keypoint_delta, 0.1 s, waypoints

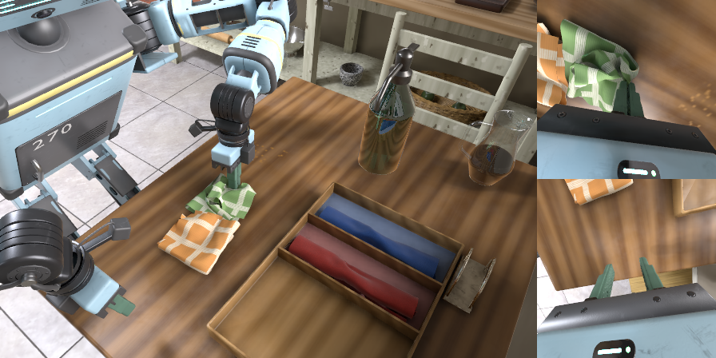R -249 585 314, 15 97 21, 81 0 -59, 45. L -83 665 653, -5 100 -9, 42 10 90, 2. Base. Camera 1446, 0 71 71, 100 0 0

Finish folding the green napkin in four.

R501500502494500499502500494 L501500500510502521490498478 B500500500
